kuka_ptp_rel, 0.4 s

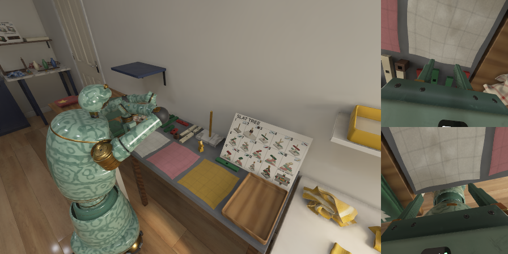R joints 130 4 -89 120 -100 98 -107, 336 40 107, -1 0 -100, 21 -98 0, 110. L joints 106 22 -71 100 143 -138 -38, 527 73 106, -1 0 -100, -21 98 0, 48. Torso joints 140. Base. Camera 77 -954 789, 51 67 -55, 79 -61 -1

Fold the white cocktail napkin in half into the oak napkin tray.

R: PTP_REL {A1 -1.45, A2 -0.55, A3 -2.08, A4 0.80, A5 -2.14, A6 -1.58, A7 2.18}
R: GRIP(79.3)
L: PTP_REL {A1 -4.54, A2 -0.27, A3 0.67, A4 0.23, A5 -4.86, A6 0.65, A7 -2.13}
